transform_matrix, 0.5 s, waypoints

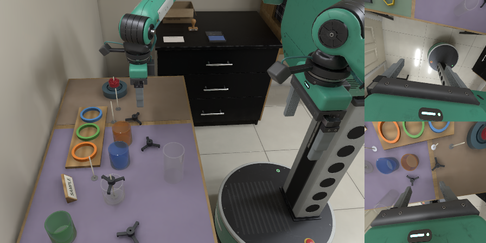R 631 46 1007, 1 -1 -100, 0 -100 1, 76. L 315 398 1167, 0 0 -100, 0 -100 0, 110. Camera 601 789 1549, -10 -74 -66, -99 10 4
right matrix: 1.000 -0.005 0.011 0.631 -0.005 -1.000 -0.006 0.046 0.011 0.006 -1.000 1.007; gripper: 0.076
left matrix: 1.000 0.000 -0.002 0.315 0.000 -1.000 -0.001 0.398 -0.002 0.001 -1.000 1.167; gripper: 0.110

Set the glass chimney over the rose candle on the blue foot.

right matrix: 1.000 -0.005 0.010 0.549 -0.005 -1.000 0.001 0.230 0.010 -0.001 -1.000 0.999; gripper: 0.079
left matrix: 1.000 0.000 -0.001 0.315 0.000 -1.000 0.000 0.398 -0.001 0.000 -1.000 1.166
